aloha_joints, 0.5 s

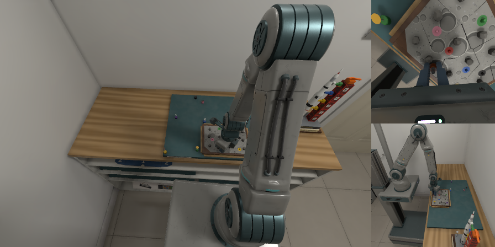R joints -3 31 0 142 1 6 -54, 364 14 45, 0 0 -100, 82 -57 0, 14. Torso joints 536. Base. Camera -7 158 757, 57 6 -82, 10 -99 0
[-0.051, 0.547, -0.005, 2.486, 0.019, 0.106, -0.938, 0.13, 0.536, 0.000, 0.000, 0.000]

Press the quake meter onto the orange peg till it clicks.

[-0.046, 0.530, -0.001, 2.490, 0.018, 0.123, -0.936, 0.00, 0.535, 0.000, 0.000, 0.000]
